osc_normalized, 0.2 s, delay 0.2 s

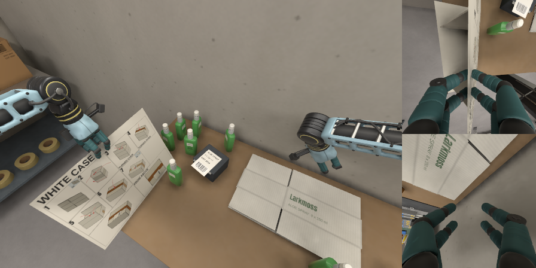R 480 -428 204, 8 -57 -82, 99 14 0, 43, tips 19 -30 131, 19 30 131, -19 30 131, -19 -30 132. L 477 325 265, -10 -19 -98, -47 -85 21, 0, tips 19 10 129, 19 -3 129, -19 -3 129, -19 9 129. Base. Head 0 49. Camera 133 0 741, 66 0 -75, 0 -100 0

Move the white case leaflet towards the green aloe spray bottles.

[0.000, 0.002, 0.001, 0.000, 0.000, 0.000, 0.22, 0.000, 0.000, 0.000, 0.000, 0.000, 0.000, 0.000, 0.000, 0.000, 0.000, 0.000, 0.000, 0.002, 0.007, -0.010, 0.000, 0.000, 0.000, 1.00, 0.000, 0.000, 0.000, 0.000, 0.000, 0.000, 0.000, 0.000, 0.000, 0.000, 0.000, 0.000, 0.000, 0.000, 0.000, 0.000, 0.000]
